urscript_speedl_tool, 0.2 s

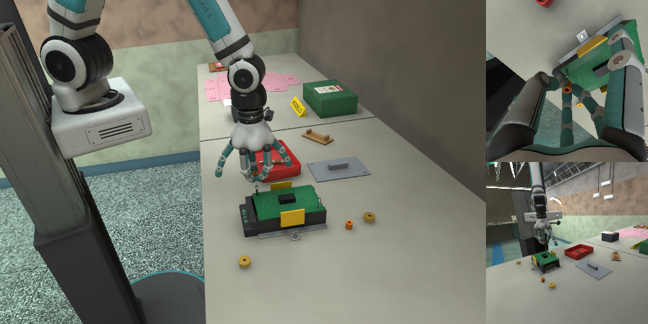R -8 435 644, 0 100 -1, 13 -1 -99, 10, tips 0 -13 145, 92 -30 144, 8 10 146, -8 11 146, -89 -29 145. Base. Camera 555, -5 52 85, 100 9 0

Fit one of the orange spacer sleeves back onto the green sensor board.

speedl(in_tool([0.005, -0.006, 0.053, 0.00, 0.00, 0.00]), a=5)
rq_move(255)
set_thumb([0.000, 0.000, 0.000])
set_index([0.000, 0.000, 0.000])
set_middle([0.000, 0.000, 0.000])
set_ring([0.000, 0.000, 0.000])
set_little([0.000, 0.000, 0.000])
set_base([0.000, 0.000, 0.00])
